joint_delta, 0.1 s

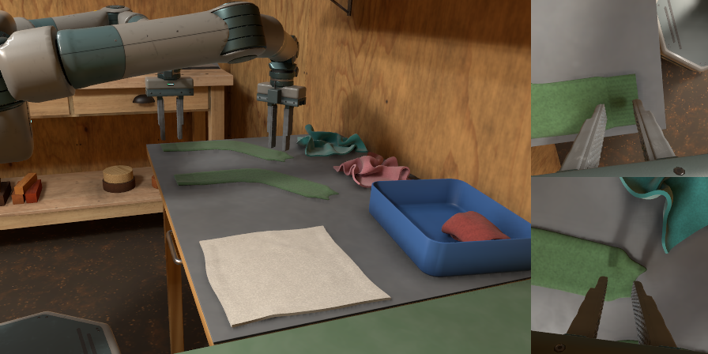R joints 101 16 -110 66 -73 80 21, 738 -106 840, -1 -1 -100, 44 -90 0, 34. L joints 99 32 -98 120 95 -83 -15, 502 110 840, 0 0 -100, -98 20 0, 37. Torso joints 567. Base. Camera 76 -1135 1203, 48 80 -35, 86 -51 3

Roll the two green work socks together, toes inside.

R499500501503498491508500 L499498500500498500501500 B500500500
